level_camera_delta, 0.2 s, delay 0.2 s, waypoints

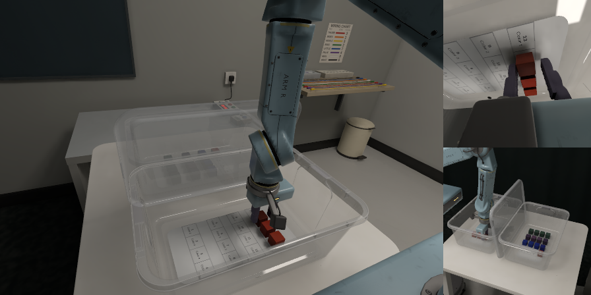R 109 411 400, -1 100 2, 92 0 39, 36. Base. Camera 441, 3 49 87, 100 -6 0

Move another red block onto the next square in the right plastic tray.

R500500500500500500464 B500500500
